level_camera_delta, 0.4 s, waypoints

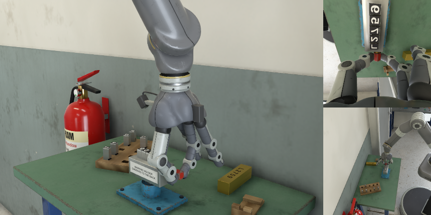R 33 292 652, 4 100 4, 71 -6 70, 12, tips 0 -19 174, 30 98 175, 0 16 177, -30 101 175. Camera 377, 0 23 97, 100 0 0

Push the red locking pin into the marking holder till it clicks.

R500493500500500501506t500496500i500502499m500504500r500501500
